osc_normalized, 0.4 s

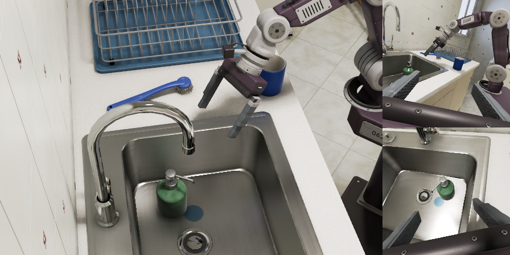R 454 -441 1005, 52 -19 -83, -34 -94 0, 110. L 432 85 1076, -22 -97 -13, -98 22 0, 110. Camera 1254 36 1995, -55 -38 -74, -57 82 0

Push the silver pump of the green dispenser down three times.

[-0.005, 0.003, -0.002, 0.000, 0.000, 0.000, -1.00, 0.002, 0.001, -0.001, 0.000, 0.000, 0.000, -1.00]
